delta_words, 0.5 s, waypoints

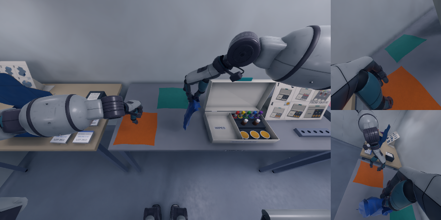R 131 366 383, 4 100 -2, -92 4 40, 0, tips 19 51 154, 32 65 156, 5 65 155. L -170 551 402, 0 100 1, -13 1 -99, 42, tips 21 -27 153, 30 -89 154, 6 -89 154. Base. Head 0 50. Camera 671, 0 77 64, 100 0 0

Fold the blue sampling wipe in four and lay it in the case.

R left 71 down 11 away 2 ccw 12 tipleft 1t506531487i496478490m502489494 L right 0 tipaway 0 open 1t500500500i500500500m500500500 B500500500 E500500
